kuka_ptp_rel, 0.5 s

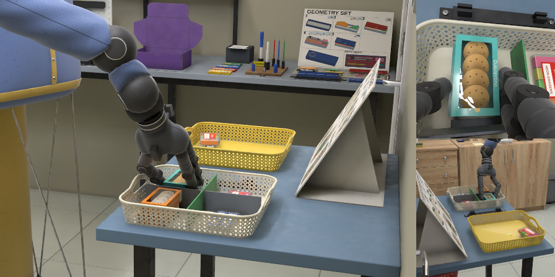R joints 105 40 -124 92 -36 32 131, 837 -144 49, -5 57 -82, 94 31 15, 55, tips 0 -52 176, 15 25 191, -15 25 191. Torso joints 673. Base. Camera 1756 -1226 532, -60 76 -26, 78 62 2

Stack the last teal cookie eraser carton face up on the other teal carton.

GRIP(53.7)
SET_thumb({thumb_x 0.0, thumb_y 0.9, thumb_z 0.1})
SET_index({index_x 0.0, index_y 0.2, index_z -1.1})
